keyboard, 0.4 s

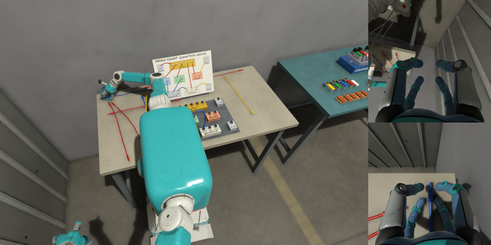R -574 1054 1062, -66 72 -21, 28 50 82, 32, tips 0 -24 123, 24 0 123, 0 22 122, -23 0 123. L -355 765 115, -32 85 42, -19 37 -91, 40, tips 0 26 123, 26 0 123, 0 -27 123, -27 0 123. Base. Camera 1075, 1 79 62, 100 -1 0

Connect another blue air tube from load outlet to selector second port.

R> a1 f6 z3 L> x1
